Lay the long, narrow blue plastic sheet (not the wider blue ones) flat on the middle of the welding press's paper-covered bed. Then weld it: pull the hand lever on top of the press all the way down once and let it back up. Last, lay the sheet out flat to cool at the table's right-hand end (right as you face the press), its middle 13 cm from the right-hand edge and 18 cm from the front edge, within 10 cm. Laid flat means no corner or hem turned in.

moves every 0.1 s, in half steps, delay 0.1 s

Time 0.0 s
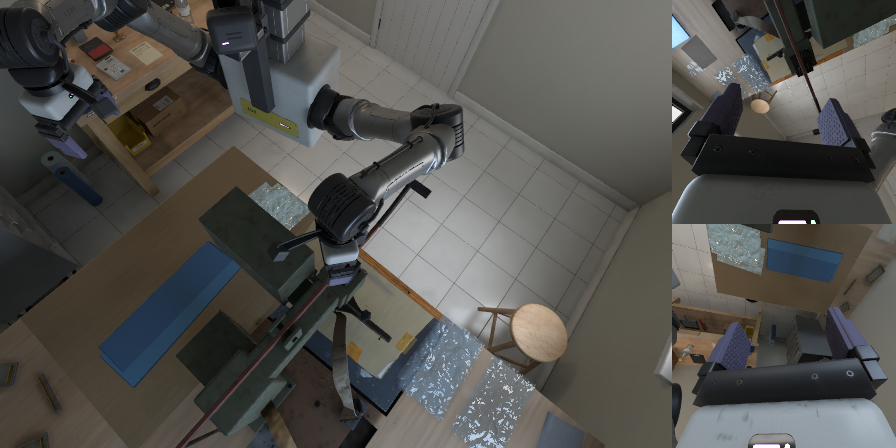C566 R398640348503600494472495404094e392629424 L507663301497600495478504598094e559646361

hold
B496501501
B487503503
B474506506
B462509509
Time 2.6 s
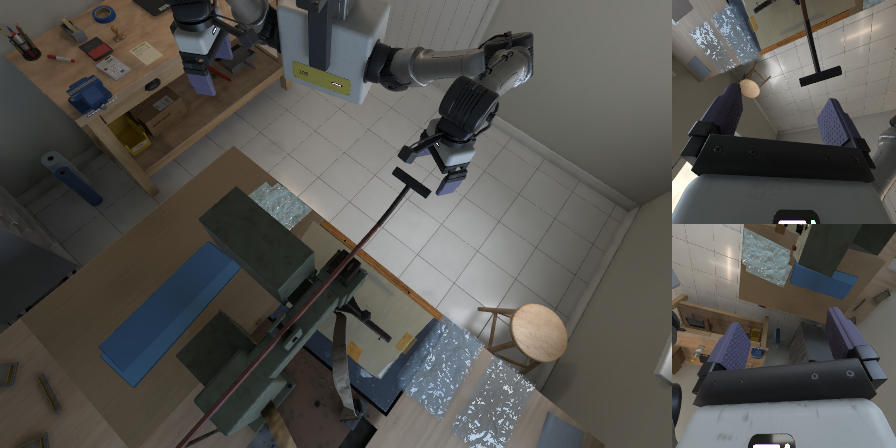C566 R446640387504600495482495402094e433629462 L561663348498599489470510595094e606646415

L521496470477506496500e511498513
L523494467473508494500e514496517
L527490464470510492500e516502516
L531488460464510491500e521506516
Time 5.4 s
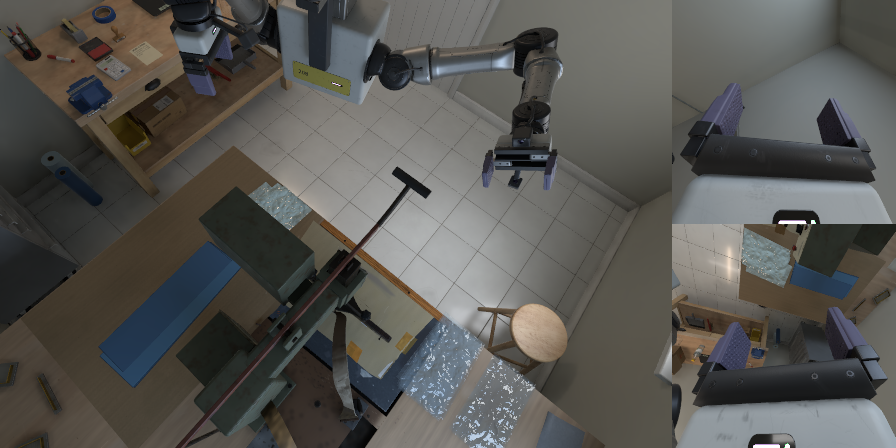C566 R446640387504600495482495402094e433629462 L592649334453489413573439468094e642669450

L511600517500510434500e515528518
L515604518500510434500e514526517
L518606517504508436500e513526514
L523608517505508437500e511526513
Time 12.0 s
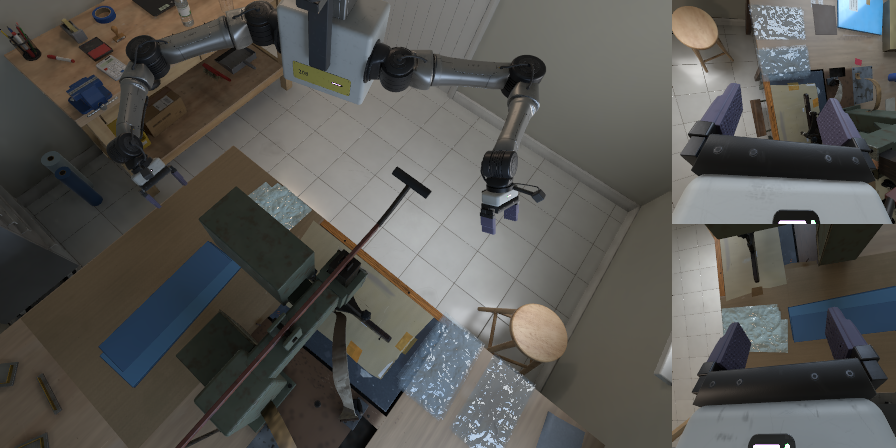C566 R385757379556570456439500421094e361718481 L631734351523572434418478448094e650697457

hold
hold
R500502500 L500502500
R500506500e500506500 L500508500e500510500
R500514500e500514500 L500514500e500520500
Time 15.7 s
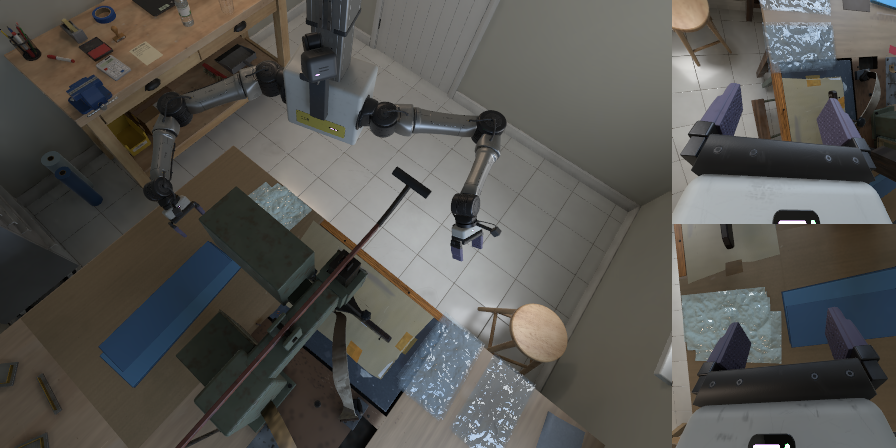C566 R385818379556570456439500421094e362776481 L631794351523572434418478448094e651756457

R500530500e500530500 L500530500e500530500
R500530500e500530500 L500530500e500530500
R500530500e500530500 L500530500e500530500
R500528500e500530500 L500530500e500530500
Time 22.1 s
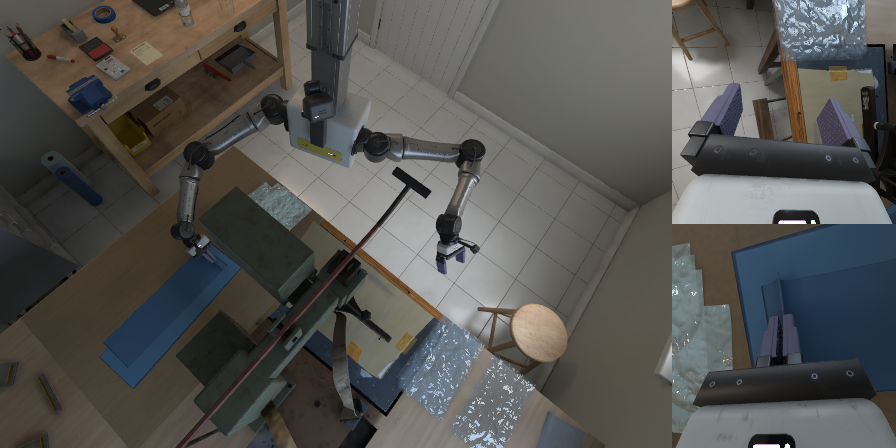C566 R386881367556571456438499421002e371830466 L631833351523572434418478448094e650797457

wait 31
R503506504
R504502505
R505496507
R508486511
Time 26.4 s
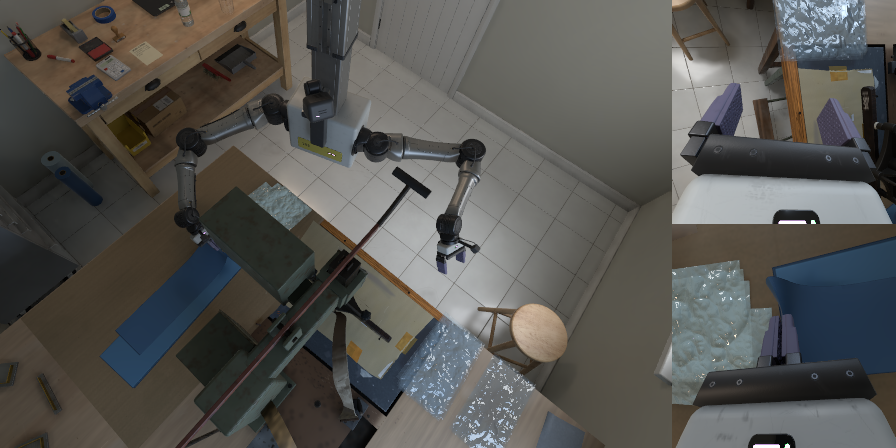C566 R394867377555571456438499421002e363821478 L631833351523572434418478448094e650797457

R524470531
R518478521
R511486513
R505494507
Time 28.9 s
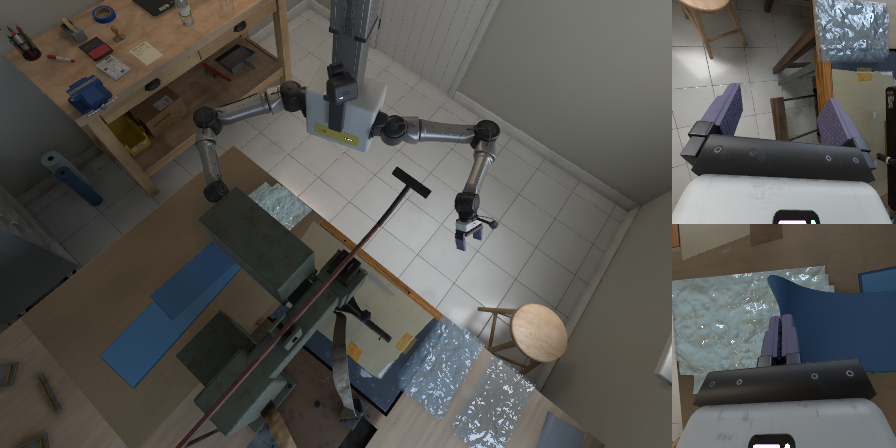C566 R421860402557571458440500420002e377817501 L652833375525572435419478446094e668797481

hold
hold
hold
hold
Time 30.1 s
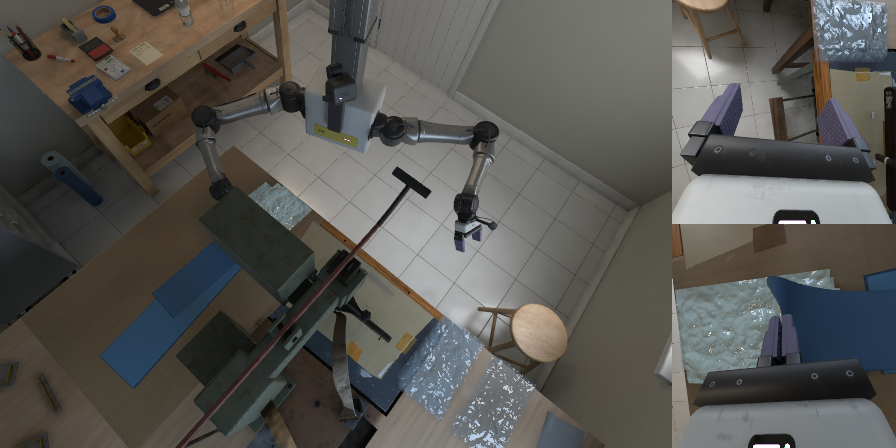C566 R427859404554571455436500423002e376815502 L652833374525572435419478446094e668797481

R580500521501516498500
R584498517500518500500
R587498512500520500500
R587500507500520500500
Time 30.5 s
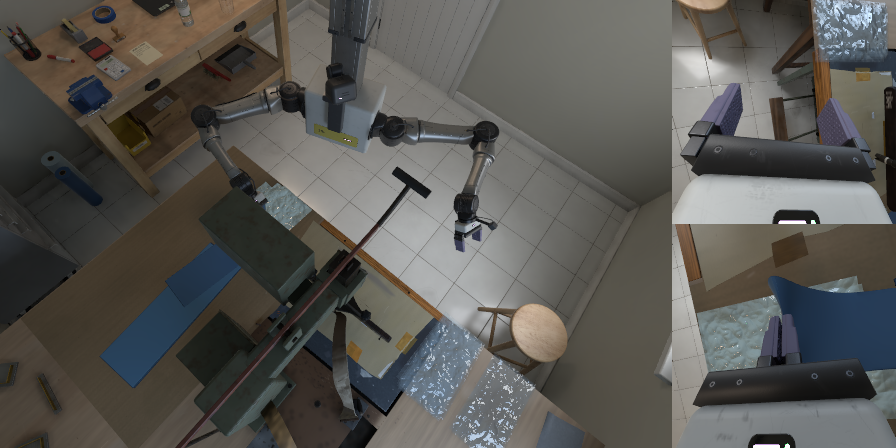C566 R445859409548571449427500431002e377813499 L652833374525572435419478446094e668797481

R589502501500522500500
R591502496501522498500
R591504489499522497500e545534427
R589508483498524499500e555536421
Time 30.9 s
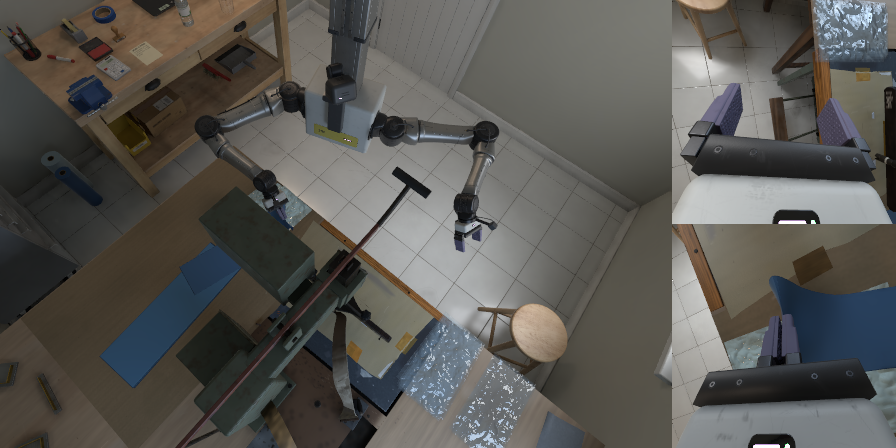C566 R464860410540571442418500443002e383817487 L652833374525572435419478445094e668797481

R588512478500524500500e566538418
R586512472500524500500e575538418
R583514466500526500500e583534420
R578516458500526500500
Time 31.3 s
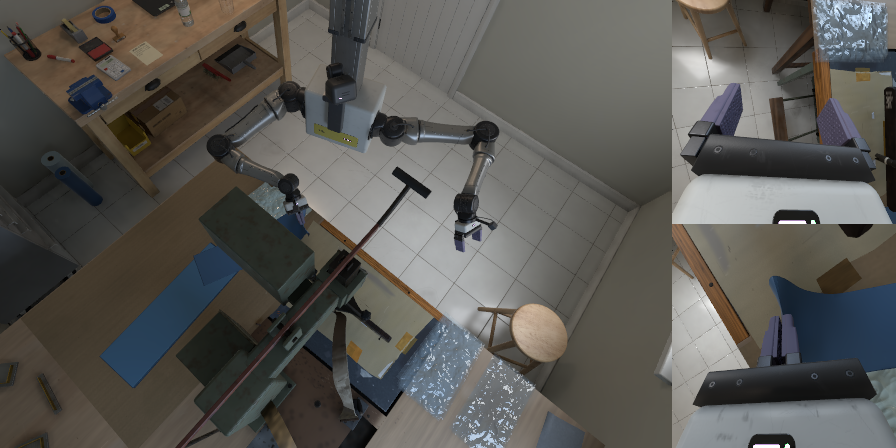C566 R486862404527571435408500461002e402827465 L652833374525572435419478445094e668797481

R573516451500526500500
R567516448500524500500
R563514448500524500500e590518449
R559514448500522500500e586510456
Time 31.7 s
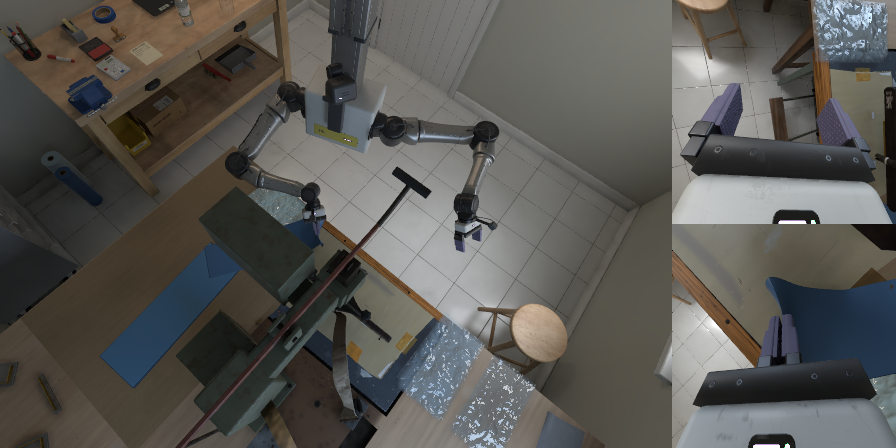C566 R500865394516571431403500478002e417832455 L652833374525572435419478445094e668797481

R556514449500522500500e585508462
R553514449500520500500
R549514452500518500500
R546512454499516502500
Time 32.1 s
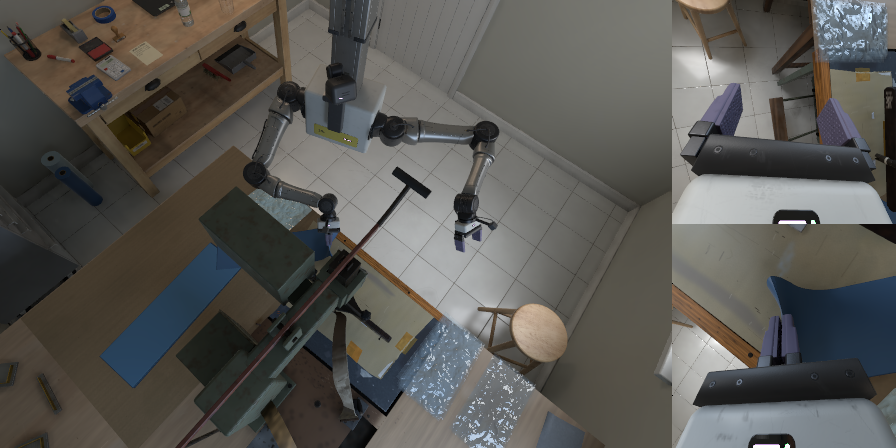C566 R513868383504571430400500494002e435834446 L652833374525572435419478445094e668797481

R538510460499514502500
R532508467500512500500
R521506475500508500500
R511504483500504500500
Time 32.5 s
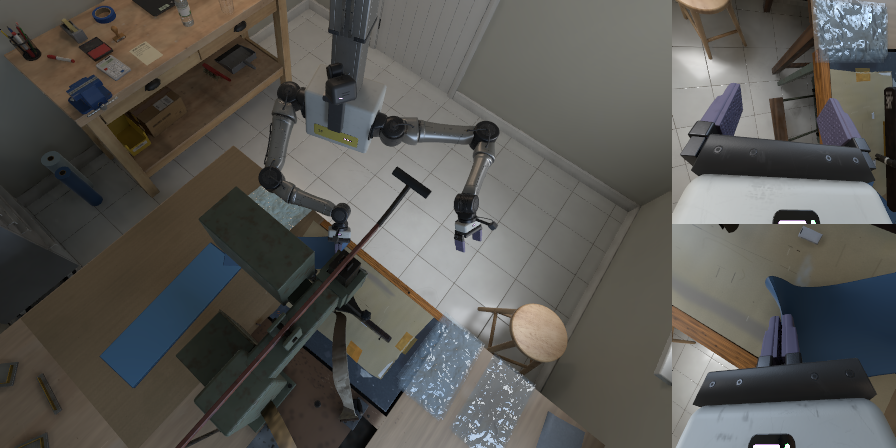C566 R522871374496571430400500506002e451835443 L652833374525572435419478445094e668797481

R504502493
hold
hold
hold
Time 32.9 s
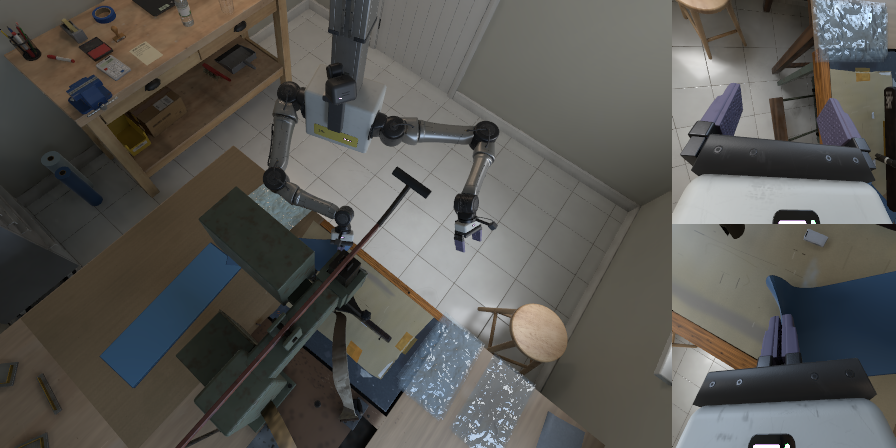C566 R524871372495571430400500507002e454835442 L652833374525572435419478446094e668797481

R500500500500500500540 L500500500500500500476
R501500498500500500540e502490496
R501502498500500500540e501484494
R500500500500500500540
R500500500500500500540
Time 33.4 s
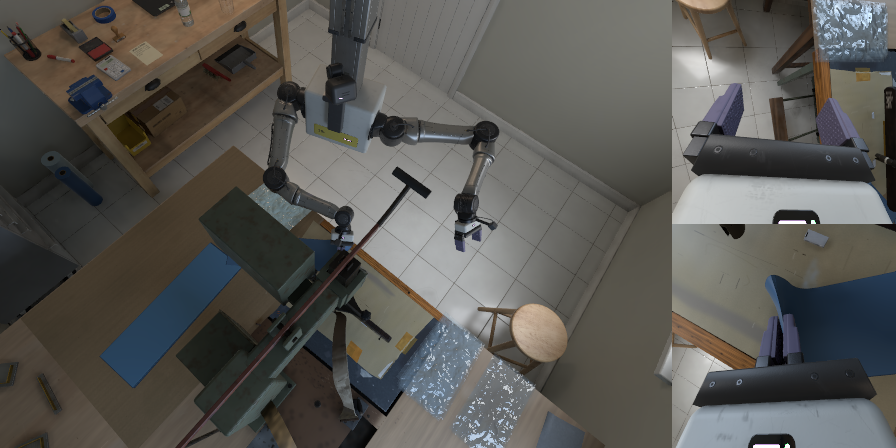C566 R524871372495571430400500507009e454833442 L652834374525572435419478446087e668797481

R500500500500500500540
R500500500500500500540
R500500500500500500536
hold
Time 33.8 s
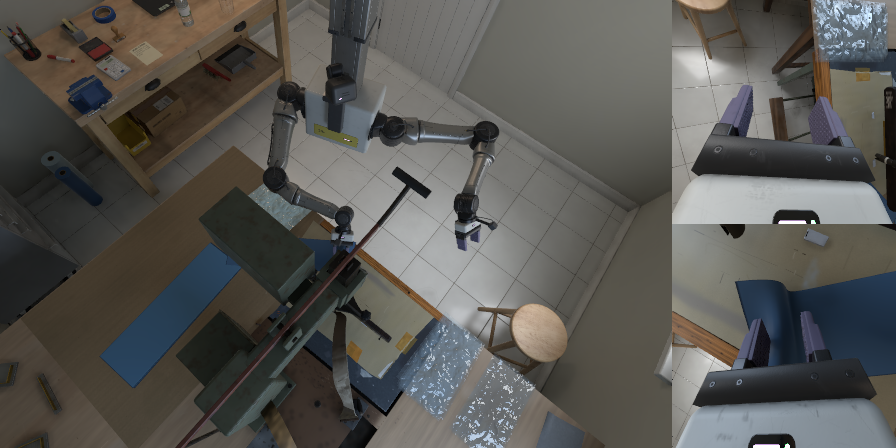C566 R524871372495571430400500507045e454833442 L652833374525572435419478446070e668797481

hold
hold
hold
hold
R502500501e501492498 L497500501
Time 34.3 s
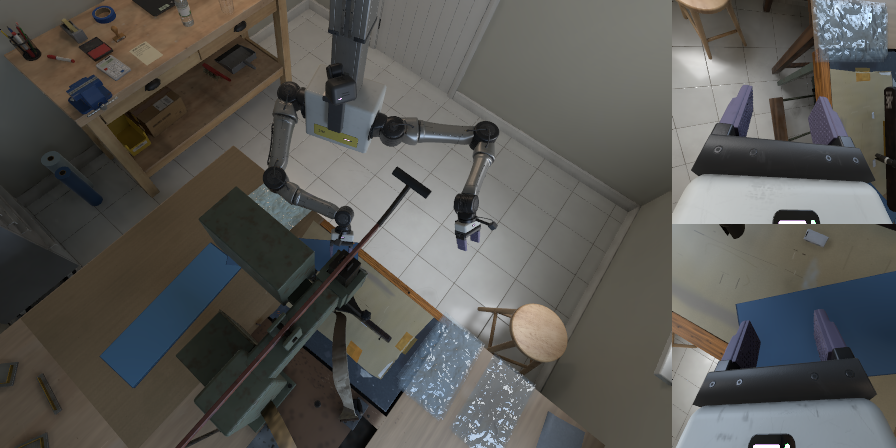C566 R524871372495571430400500508068e454833442 L652833374525572435419478446070e668797481

R503502499e502486496 L491502500
R503502499 L476506498503502499500
R503502499 L459508500504504497500
R504502500 L436512501506504497500
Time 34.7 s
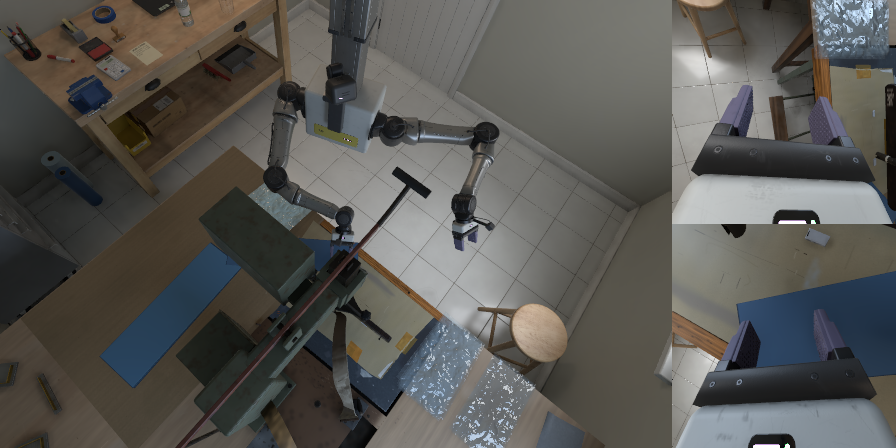C566 R525872372495571430400500507068e454831441 L648834374524572436418479446070e668797480

R504502500 L418516500509504496500
R504502500 L405520498509506496500
L400520499509508496500
R501496503 L397520500510508494500
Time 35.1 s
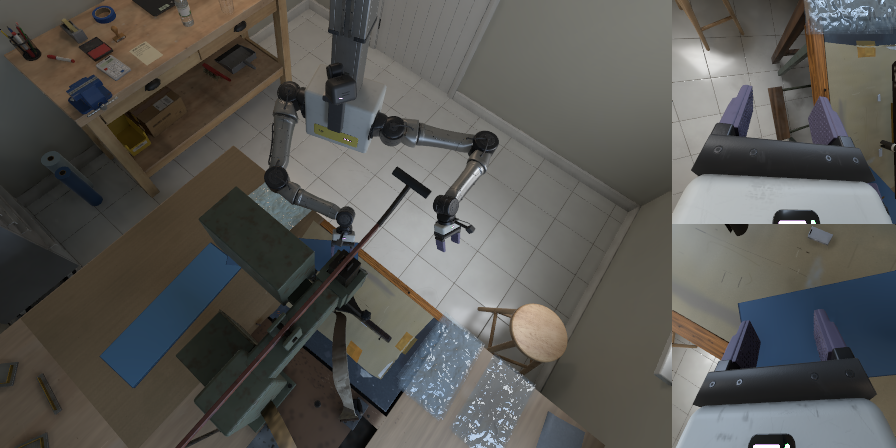C566 R525872372495571430400500508068e455832441 L629838374524576439416485448070e667799470

R496488507500502500500 L397520500510506494500
R486470513 L398520498509506496500
R476454519500502500500 L398520498509506496500
R460442526500506500500 L397522500509508496500
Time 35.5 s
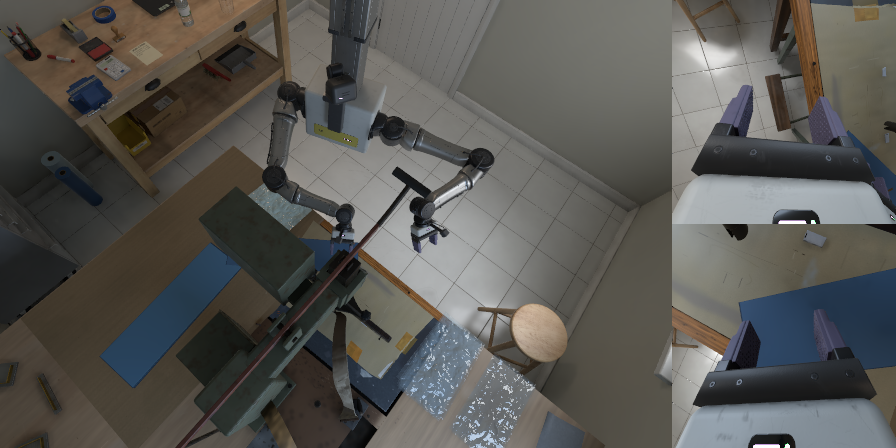C566 R524867374494571430400500509068e453830441 L607842374524579443413492452070e661805453

R449436534500508500500 L397522500507508495500
R437442536502510501500 L399522501507510495500e444530419
R424454538503512499500 L398522503505514496500e441522424
R414466539503514499500e425482520 L397522505500518496500e437526431
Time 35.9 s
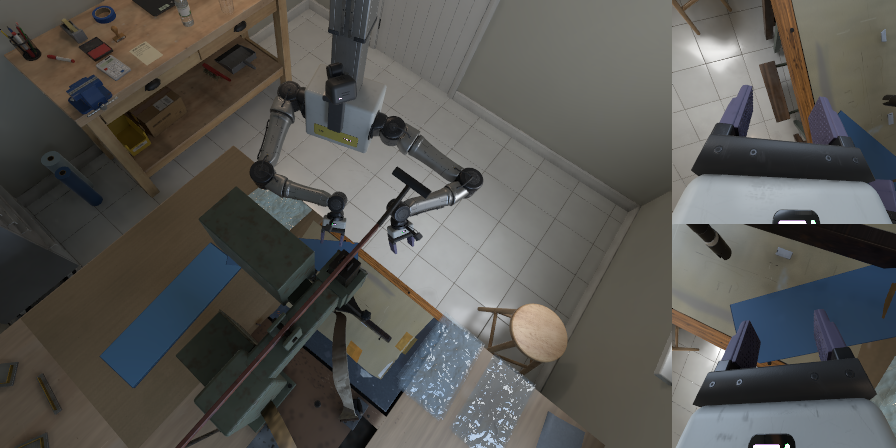C566 R509853383489571431401500516068e438824443 L582848374523581446409498460070e647814430

R408476543503516499500e424484526 L396522506497520496500e435532436
R403480543503518499500 L396524506496522500500e439528446
R403484540503518499500 L398526507494524499500
R404482541502518501500 L398524507492526498500
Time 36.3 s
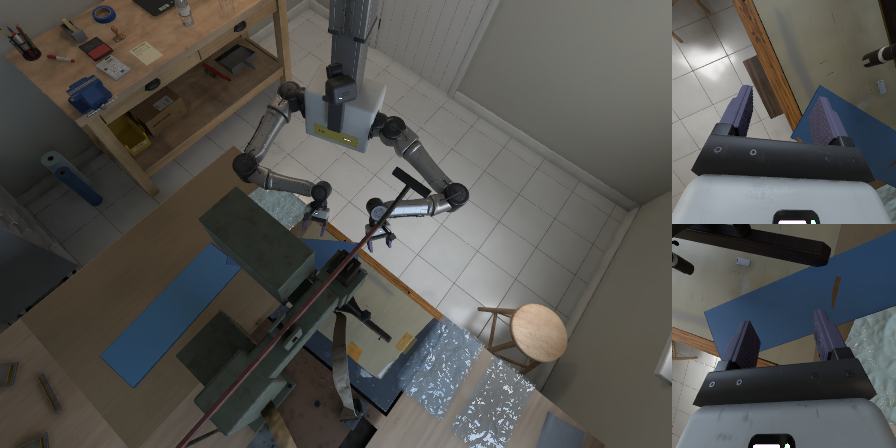C566 R489849392481572434404501528068e421821450 L559853375515579440403499475070e632820417

R402480542502518501500 L398524507492526498500
R402480542503518499500 L405522507494524499500
R404482541504518500500 L416520508496522500500
R416486536504516500500e442486548 L434516507496516500500e451512477
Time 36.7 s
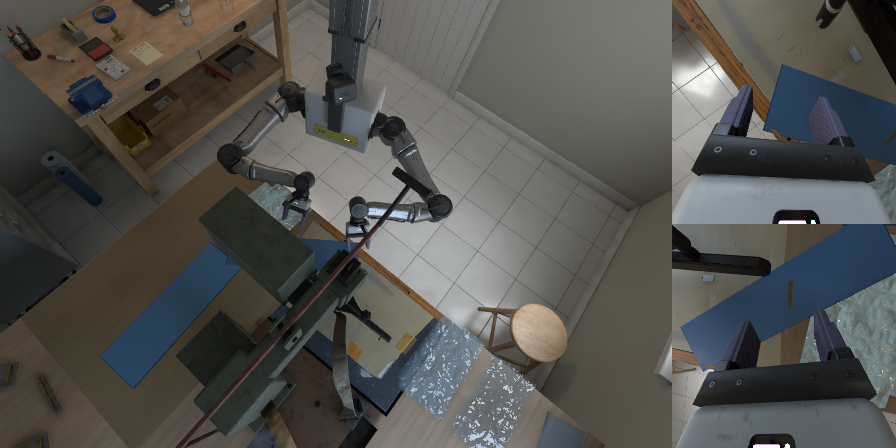C566 R468844401473574438409500541068e405820460 L538858377504575435400500494070e617827409

R433488529503512499500e452486542 L454510504496512500500
R452490521500510500500 L477504501
R469494515500506500500 L491502500
R485498506
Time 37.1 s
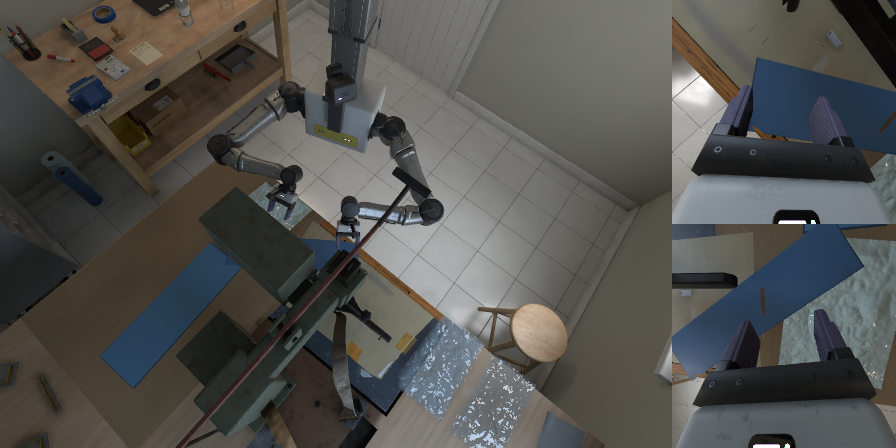C566 R457842406469574440412500547068e398818466 L531859378501574433400500499070e613828407

hold
hold
R500500500
L500502500
L498508499500496500500
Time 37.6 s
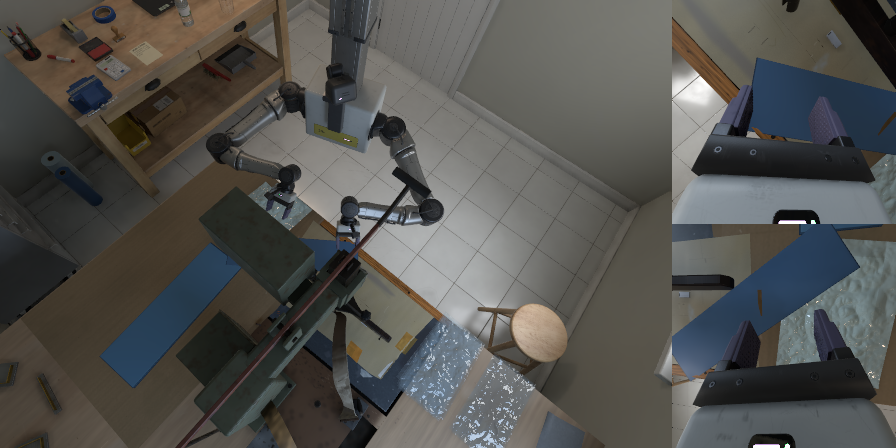C566 R456842406469574441412500547068e397818468 L531859378501574433400500499070e612828407

L497514496502492501500
L494526494502486501500
L490538492504478500500
L490548490504472500500e461522492
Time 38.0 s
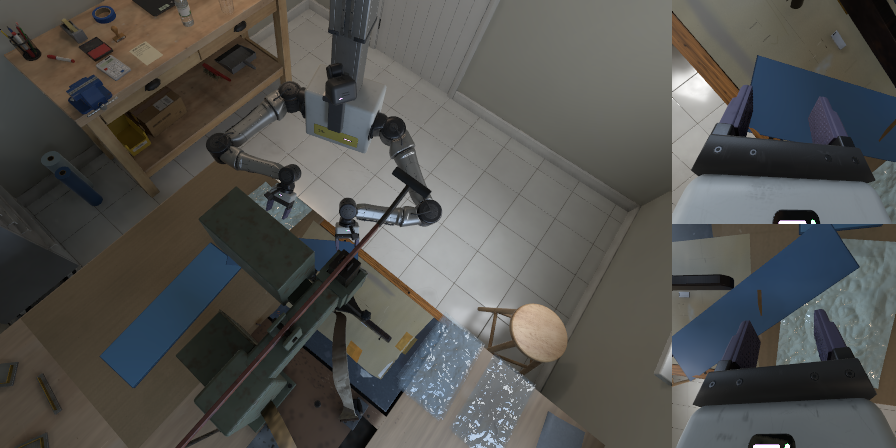C566 R456842406469574441412500547068e397818468 L530862377504575434400499493070e610830406

L489554487504470500500e461506488
L491554488504472500500e462496486
L493548487502478501500e467496489
L499540490502486501500e481504497
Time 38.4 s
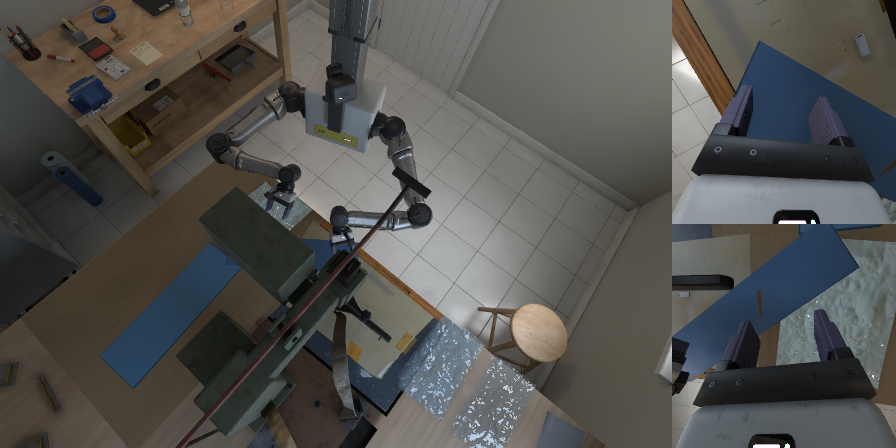C566 R456842406468574441412500547068e397818468 L528874374518577439404500471070e601832404

L505532491502492501500e495510502
L516524488500500500500
L528516483500506500500
L543508476500510500500
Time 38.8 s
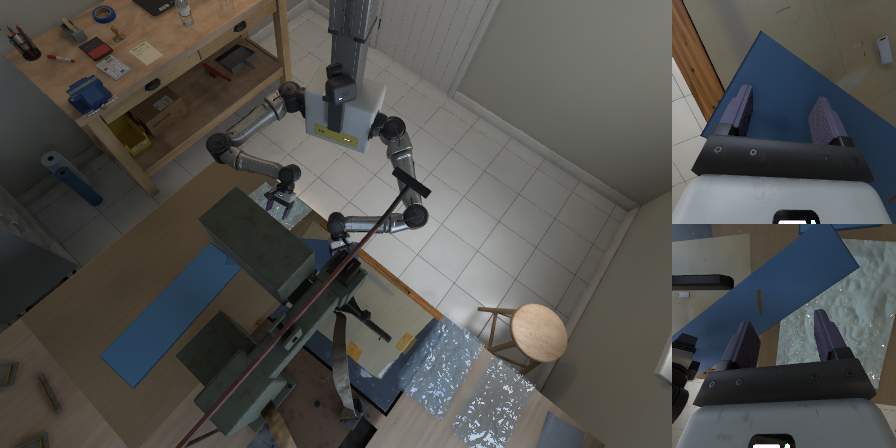C566 R456842406468574441412500547068e397818468 L529881372522578441406500465070e600833404

L553504470500514500500
L559504464500516500500
L561504460500518500500
L561504456500518500500
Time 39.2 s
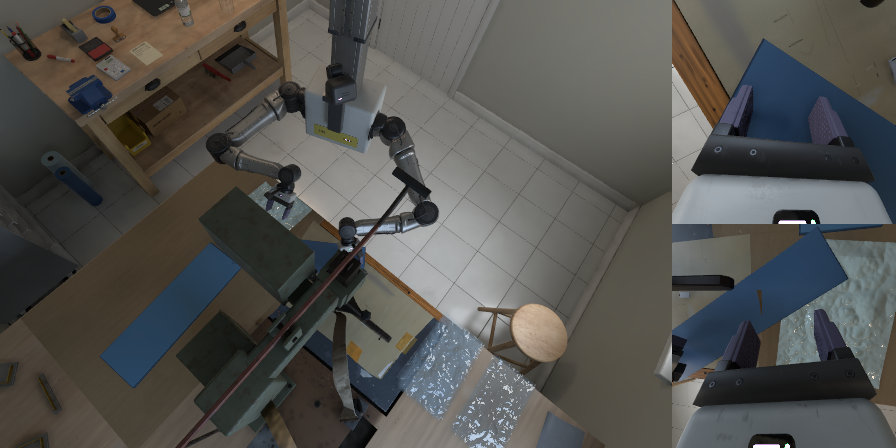C566 R456842406469574441412500547068e397818468 L539882365516578439403500474070e611831407

L560504453500518500500e552478522
L559504451500518500500e546478521
L558504450500518500500e543482521
L557504451500518500500e539486521
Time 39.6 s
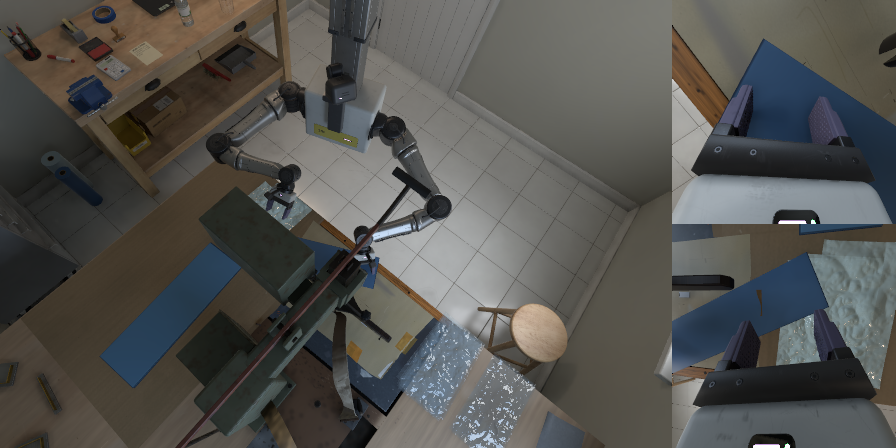C566 R456842406469574441412500547068e397817468 L552882355508578437401500487070e623826412

L555504450500518500500
L554504448500518500500
L553504445500516500500
L550504443500516500500
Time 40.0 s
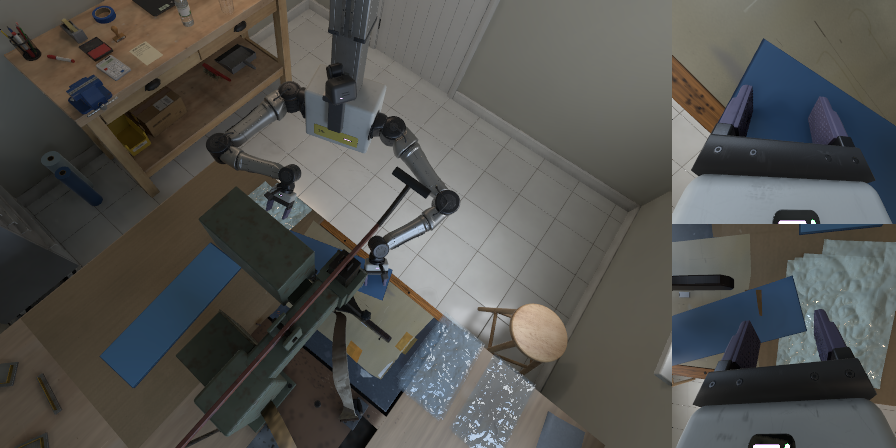C566 R456842406469574441412500547068e397818468 L564882344500578437400500500070e630823416

L546504441500518500500
L541504438500518500500
L539504437500518500500
L536504435500518500500
